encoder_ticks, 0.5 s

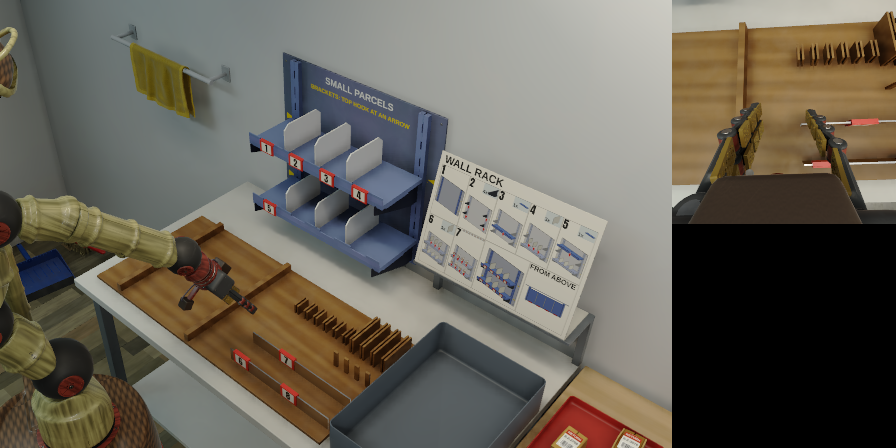R joints -9 -31 38 123 25 20 -37, 458 113 133, 49 23 -84, 41 -91 -1, 61. Torso joints 62. Camera 93 -1260 1425, 33 73 -60, 91 -41 1
1941,1697,2479,3450,2337,2276,1632,61,62

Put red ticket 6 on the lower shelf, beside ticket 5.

2166,1568,2586,3476,2502,2368,1291,61,62
